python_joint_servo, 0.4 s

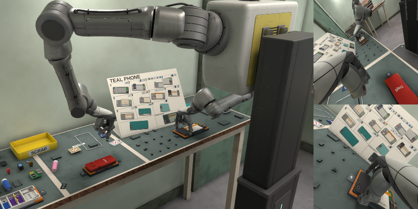R joints 20 36 -83 117 -15 -84 95, 403 -98 26, 1 0 -100, 100 -5 1, 49, tips 11 6 134, 16 95 136, 7 47 79, -11 43 70. L joints 78 66 -139 102 13 22 32, 468 302 97, 0 -1 -100, 3 100 -1, 0, tips 22 -48 87, 19 -51 134, 7 -47 80, -11 -44 71. Torso joints 898. Base. Camera -518 901 697, 69 -62 -37, -66 -75 2
right.servo_j([0.344, 0.634, -1.450, 2.040, -0.263, -1.463, 1.650])
right.gripper.move(0.049)
right.move_thumb(0.011, 0.006, 0.134)
right.move_index(0.016, 0.095, 0.136)
right.move_middle(0.007, 0.047, 0.079)
right.move_ring(-0.011, 0.043, 0.070)
left.servo_j([1.367, 1.158, -2.430, 1.781, 0.224, 0.386, 0.564])
left.gripper.move(0.000)
left.move_thumb(0.022, -0.048, 0.087)
left.move_index(0.019, -0.051, 0.134)
left.move_middle(0.007, -0.047, 0.080)
left.move_ring(-0.011, -0.044, 0.071)
torso.move(0.898)
base.move(0.000, 0.000, 0.000)

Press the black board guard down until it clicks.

right.servo_j([0.348, 0.643, -1.440, 2.088, -0.250, -1.496, 1.635])
right.gripper.move(0.050)
right.move_thumb(0.012, 0.005, 0.134)
right.move_index(0.016, 0.096, 0.136)
right.move_middle(0.007, 0.047, 0.080)
right.move_ring(-0.011, 0.043, 0.071)
left.servo_j([1.366, 1.157, -2.429, 1.780, 0.225, 0.386, 0.564])
left.move_thumb(0.023, -0.048, 0.087)
left.move_index(0.019, -0.051, 0.135)
left.move_ring(-0.011, -0.043, 0.071)
